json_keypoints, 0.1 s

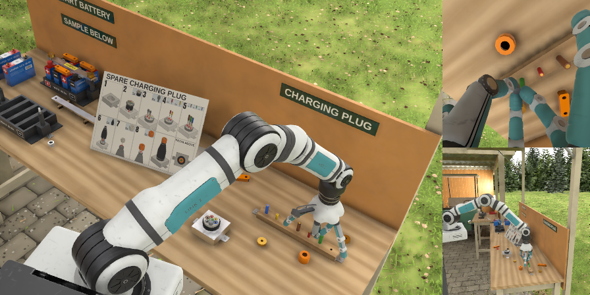R 591 -374 97, 0 0 -100, 96 -28 0, 7, tips 0 -11 147, 95 -31 141, 7 9 147, -7 9 147, -96 -31 142. Base. Camera -405 -348 1207, 73 22 -65, 33 -94 5
{"arm": {"points": [590.1, -373.9, 216.6, 577.4, -370.0, 96.6, 603.6, -377.4, 96.7], "thumb": [0.0, -10.9, 146.9], "index": [95.4, -31.0, 141.5], "middle": [7.2, 9.5, 147.5], "ring": [-7.3, 9.4, 147.4], "little": [-95.7, -31.4, 142.1]}, "base": [0.0, 0.0, 0.000]}

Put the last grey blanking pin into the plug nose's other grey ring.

{"arm": {"points": [580.3, -321.2, 229.4, 570.4, -318.8, 109.4, 589.9, -323.2, 109.4], "thumb": [0.0, -3.8, 142.8], "index": [90.9, -29.5, 144.5], "middle": [2.4, 2.5, 143.1], "ring": [-3.2, 4.0, 144.0], "little": [-93.0, -30.3, 143.3]}}
